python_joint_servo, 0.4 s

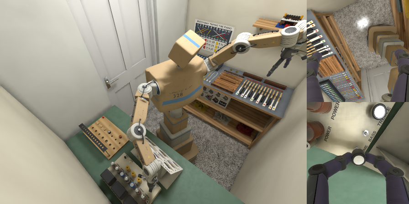R joints 85 41 -118 52 -62 16 -30, 443 -476 118, -1 1 -100, -70 71 1, 18, tips 0 -16 145, 0 18 146. L joints 149 1 147 46 -45 112 -163, 388 437 647, 0 0 -100, 0 -100 0, 126, tips 0 75 146, 0 -74 147. Torso joints 628. Base. Camera 703 -521 1227, -61 26 -74, 47 88 -7
right.servo_j([1.480, 0.724, -2.062, 0.904, -1.081, 0.279, -0.515])
right.gripper.move(0.018)
right.move_thumb(0.000, -0.016, 0.145)
right.move_index(0.000, 0.018, 0.146)
left.servo_j([2.595, 0.026, 2.559, 0.800, -0.792, 1.960, -2.846])
left.gripper.move(0.126)
left.move_thumb(0.000, 0.075, 0.146)
left.move_index(0.000, -0.074, 0.147)
torso.move(0.628)
base.move(0.000, 0.000, 0.000)

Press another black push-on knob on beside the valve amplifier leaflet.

right.servo_j([1.466, 0.688, -2.065, 0.854, -1.068, 0.290, -0.517])
right.gripper.move(0.003)
right.move_thumb(0.000, 0.018, 0.123)
right.move_index(0.000, -0.034, 0.105)
left.servo_j([2.595, 0.026, 2.559, 0.800, -0.792, 1.961, -2.846])
